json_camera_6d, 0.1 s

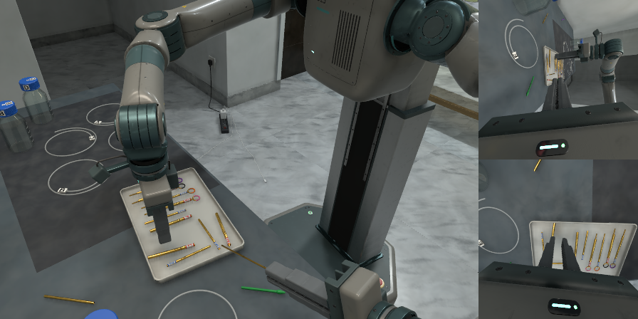R -158 150 748, 1 79 61, -36 -57 74, 18. L 58 178 561, -64 -14 75, -24 -90 -37, 3. Base. Camera 1425, 0 -80 -61
{"right": {"position": [-0.158, 0.150, 0.748], "rotation": [-0.933, 0.227, -0.281, -0.361, -0.569, 0.739], "gripper": 0.018}, "left": {"position": [0.058, 0.178, 0.561], "rotation": [-0.726, 0.421, -0.543, -0.240, -0.896, -0.373], "gripper": 0.003}, "base": [0.000, 0.000, 0.000]}

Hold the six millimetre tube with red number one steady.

{"right": {"position": [-0.154, 0.174, 0.741], "rotation": [-0.938, 0.209, -0.275, -0.346, -0.570, 0.745], "gripper": 0.018}, "left": {"position": [0.058, 0.177, 0.561], "rotation": [-0.726, 0.420, -0.544, -0.240, -0.897, -0.372], "gripper": 0.005}, "base": [0.000, 0.000, 0.000]}
